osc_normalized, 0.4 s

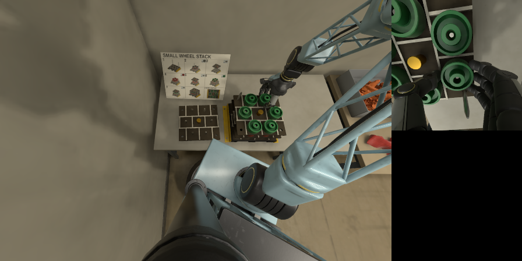R 567 53 183, -1 1 -100, 96 29 -1, 69, tips 0 -46 176, 30 34 177, 0 46 178, -30 36 178. Base. Camera -12 228 868, 29 15 -95, 45 -89 0

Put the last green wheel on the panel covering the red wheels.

[-0.001, 0.000, -0.034, 0.000, 0.000, 0.000, 0.09, 0.000, -0.147, 0.031, 0.000, 0.062, 0.013, 0.000, 0.124, 0.019, 0.000, 0.069, 0.017, 0.000, 0.000, 0.000]
